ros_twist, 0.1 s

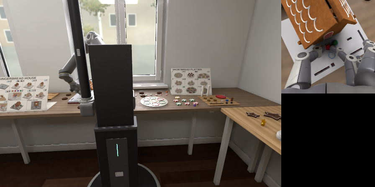R 535 366 57, 46 -32 -83, -52 -85 4, 12, tips 0 -20 176, 30 111 167, 0 15 178, -30 110 168. Base. Camera -809 -78 505, 94 -8 -32, -9 -100 -1

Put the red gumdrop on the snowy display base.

twist: {linear: {x: 0.005, y: -0.001, z: -0.019}, angular: {x: 0.00, y: 0.00, z: 0.00}}
gripper: {position: 0.000}
thumb: {thumb_x: 0.000, thumb_y: 0.000, thumb_z: 0.000}
index: {index_x: 0.000, index_y: 0.000, index_z: 0.000}
middle: {middle_x: 0.000, middle_y: 0.000, middle_z: 0.000}
ring: {ring_x: 0.000, ring_y: 0.000, ring_z: 0.000}
cmd_vel: {linear: {x: 0.000, y: 0.000}, angular: {z: 0.00}}
